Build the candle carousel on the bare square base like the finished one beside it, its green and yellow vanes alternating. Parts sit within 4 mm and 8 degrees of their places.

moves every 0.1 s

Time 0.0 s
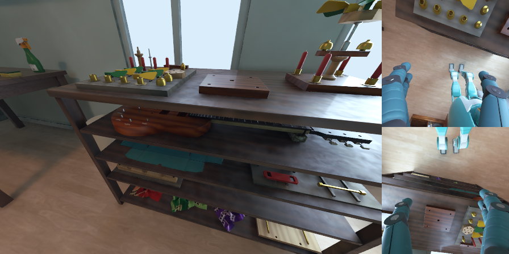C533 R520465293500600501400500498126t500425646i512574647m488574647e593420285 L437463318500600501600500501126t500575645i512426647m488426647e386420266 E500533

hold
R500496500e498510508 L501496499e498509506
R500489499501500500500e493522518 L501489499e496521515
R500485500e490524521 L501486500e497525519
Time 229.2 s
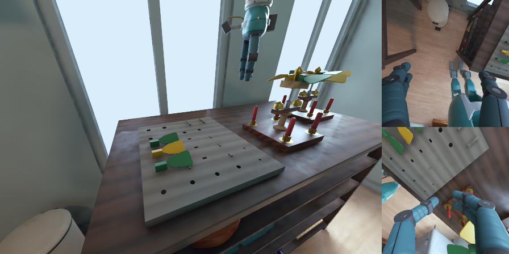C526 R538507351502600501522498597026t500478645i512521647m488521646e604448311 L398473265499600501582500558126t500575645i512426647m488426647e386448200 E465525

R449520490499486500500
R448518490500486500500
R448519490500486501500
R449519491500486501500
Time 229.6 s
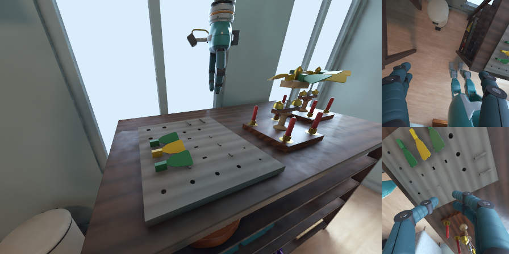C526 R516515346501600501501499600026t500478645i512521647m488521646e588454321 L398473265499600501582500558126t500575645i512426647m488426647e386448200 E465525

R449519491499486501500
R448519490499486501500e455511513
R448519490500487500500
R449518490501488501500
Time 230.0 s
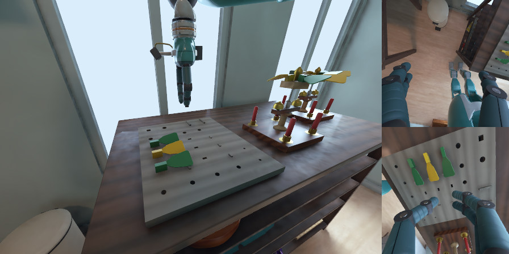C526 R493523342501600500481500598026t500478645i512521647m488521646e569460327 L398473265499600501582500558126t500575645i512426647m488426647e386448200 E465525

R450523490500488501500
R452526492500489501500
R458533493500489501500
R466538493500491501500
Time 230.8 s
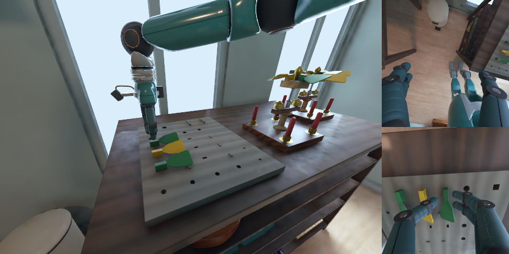C526 R470546337501600500461500592026t500478645i512521647m488521646e542474326 L398473266499600501582500558126t500575645i512426647m488426647e386448200 E465525

hold
hold
R500500500
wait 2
R501509500t500504500i500494499m500496500
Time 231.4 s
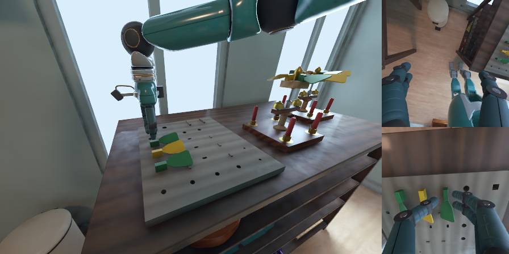C526 R470546337500600500462500592026t500478645i512521647m488521646e543474326 L398473265499600501582500558126t500575645i512426647m488426647e386448200 E465525

R501518501i500494499
R501520501t500504500i500495500m500496500
R500515500t500504500i500496500m500496500
R500509500t500504500i500496500m500496500
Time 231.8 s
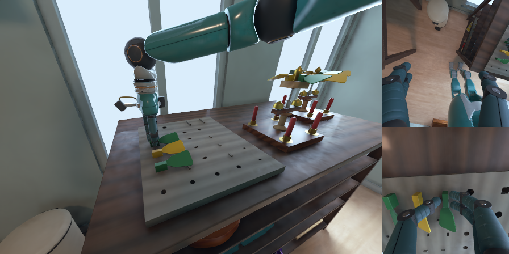C526 R470554337500600500462500592016t500483645i512515646m488517646e542478326 L398473265499600501582500558126t500575645i512426647m488426647e386448200 E465525

Rt500504500i500495500m500496500
Rt500504500i500495500m500496500
Rt500504500i500496500m500496500
Rt500499500i500501500m500495500
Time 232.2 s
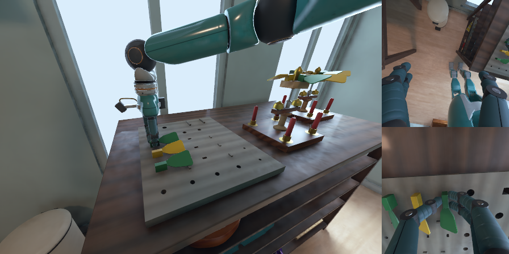C526 R470554338500600500462500592009t500486646i512512647m488513647e542478326 L398473265499600501582500558126t500575645i512426647m488426647e386448200 E465525

Rt500502499i500498499m500499499
Rt500506497i500494498m500496498
Rt500511495i500491496m500495497
Rt500511496m500493498
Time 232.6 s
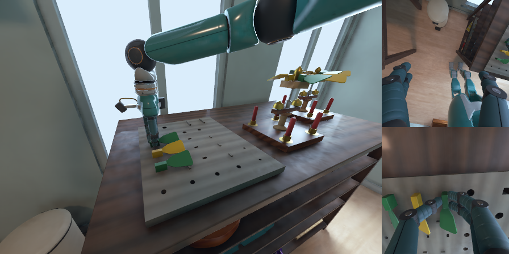C526 R470554338500600500462500592008t500487645i512511646m488512646e542478326 L398473266499600501582500558126t500575645i512426647m488426647e386448200 E465525

Ri500492497m500494498
R500499500
R500492500m500493497
R500483500t500509496
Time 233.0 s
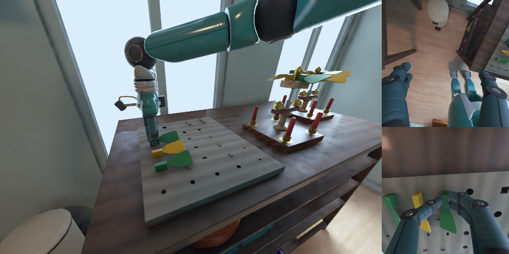C526 R470552338500600500462500592007t500487645i512511646m488512646e542478326 L398473266499600501582500558126t500575645i512426647m488426647e386448200 E465525

R501470500
R503460500
R511454503e514473503
R521455505e523472503
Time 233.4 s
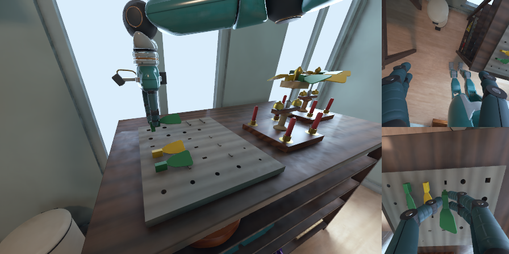C526 R474534339500600501462499592007t500487645i512511646m488512646e546469327 L398473265499600501582500558126t500575645i512426647m488426647e386448200 E465525

R531459508
R538466509
R544473511
R547478512
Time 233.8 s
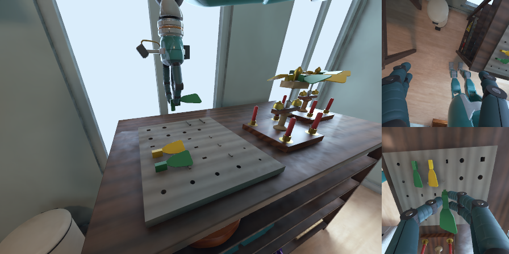C526 R491520343500600501462500592007t500487645i512511646m488512646e562461327 L398473265499600501582500558126t500575645i512426647m488426647e386449200 E465525

R548482512
R548482512
R548482512e540486488
R548482512
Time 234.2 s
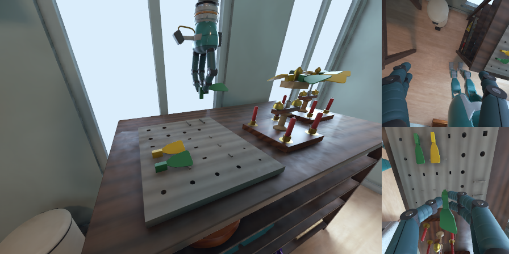C526 R512512348500600500462500592007t500487645i512511646m488512646e580456324 L398473265499600501582500558126t500575645i512426647m488426647e386449200 E465525

R548481512
R548483512
R548481512
R548482512
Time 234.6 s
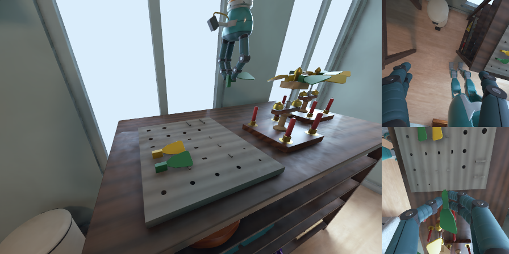C526 R533505353500600500462500592007t500487645i512511646m488512646e596451316 L398474265499600501582500558126t500575645i512426647m488426647e386449200 E465525

R548482512
R548482512
R548481512
R548482512
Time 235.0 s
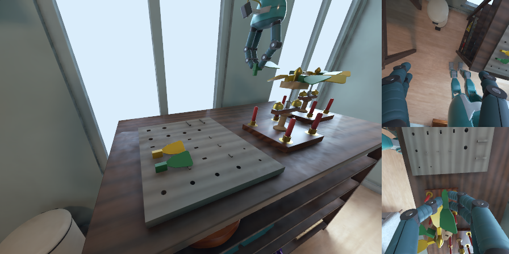C526 R554497359500600500462500592007t500487645i512511646m488512646e607448308 L398474265499600501582500558126t500575645i512426647m488426647e386449200 E465525

R548482513
R548482512
R548482512501501500500
R548482512
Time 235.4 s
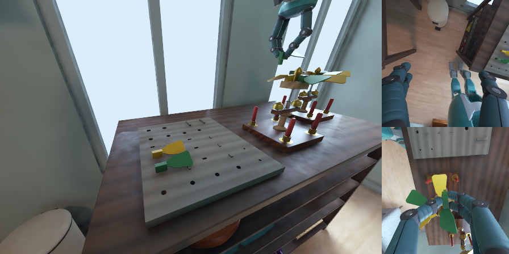C526 R575489364500600501463499593007t500487645i512511646m488512646e613446302 L398474265499600501582500558126t500575645i512426647m488426647e386449200 E465525

R549486513
R549494513
R543510511
R534525509
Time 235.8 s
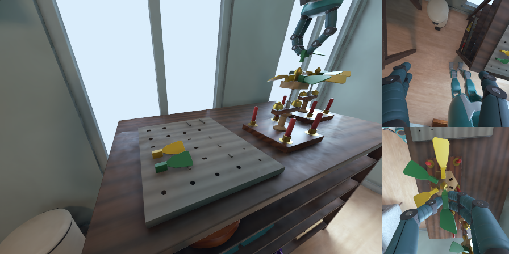C526 R595490369500600500463500593007t500487645i512511646m488512646e616445299 L398474265499600501582500558126t500575645i512426647m488426647e386449200 E465525

R520530505
R508525502
R501514500
hold
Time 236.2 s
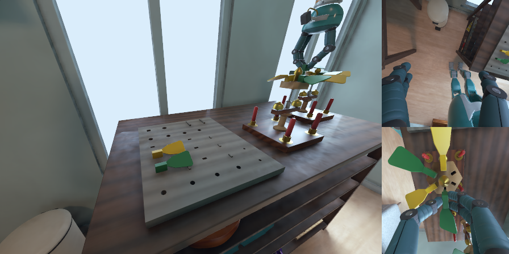C526 R598498370501600501463500593007t500487645i512511646m488512646e617445297 L398474265499600501582500558126t500575645i512426647m488426647e386449200 E465525

R499500500
hold
hold
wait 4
R500506499501502500500
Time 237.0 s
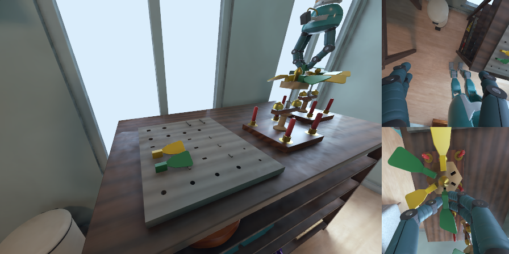C526 R598499370501600501463499593007t500487645i512511646m488512646e617445297 L398474265499600501582500558126t500575645i512426647m488426647e386449200 E465525

R500511498501503501500
R501510499
R501506500
R500505500
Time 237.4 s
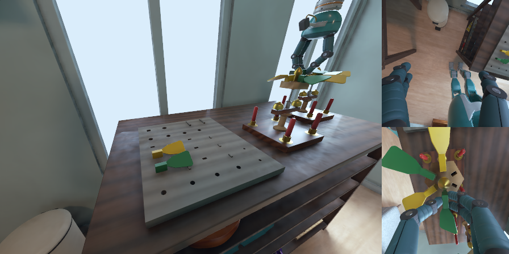C526 R598502370500600502465499594007t500487645i512511646m488512646e618445296 L398474265499600501582500558126t500575645i512426647m488426647e386449200 E465525

R500505500
R500505500
R500505500
hold
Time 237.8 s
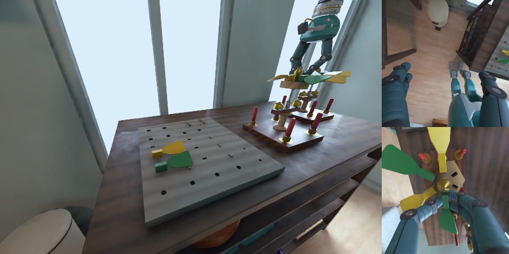C526 R598504370500600502465499594007t500487645i512511646m488512646e618445296 L398474265499600501582500558126t500575645i512426647m488426647e386449200 E465525

hold
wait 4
R500503500t500504498i500495498m500496498
R500506500t500499500i500499500m500499500
R500505500t500499500i500502500m500502500
